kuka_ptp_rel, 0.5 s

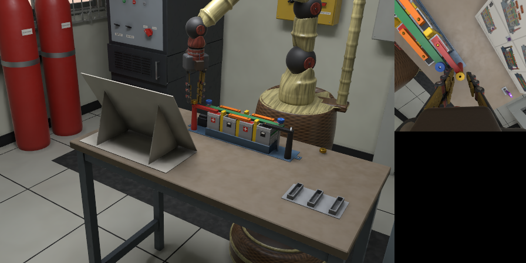R joints 39 0 29 100 0 50 -90, 433 -316 143, 0 -1 -100, 78 -63 0, 34. Torso joints 186. Base. Camera 1799 413 713, -80 -42 -42, -47 88 2

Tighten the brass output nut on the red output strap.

PTP_REL {A1 -0.11, A2 -0.06, A3 -0.06, A4 0.18, A5 -0.43, A6 -0.25, A7 -58.76}
GRIP(13.3)
